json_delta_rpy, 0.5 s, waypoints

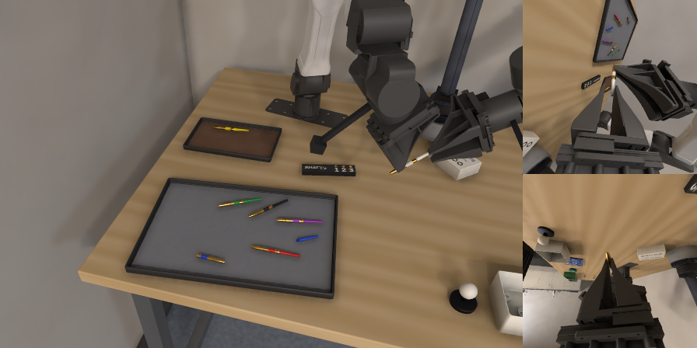R 332 -39 924, -24 53 -82, -80 -58 -14, 5. L 295 16 940, 36 -81 -46, 23 -40 89, 16. Camera 958 12 1398, -69 -33 -64, -43 90 0

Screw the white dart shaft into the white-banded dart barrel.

{"right": {"position": {"x": 0.0, "y": -0.1, "z": 0.0}, "rotation": {"roll": 0.1, "pitch": -0.1, "yaw": 0.0}, "grip": 0.01}, "left": {"position": {"x": -3.7, "y": -3.2, "z": 2.7}, "rotation": {"roll": -24.6, "pitch": 46.4, "yaw": 18.1}}}
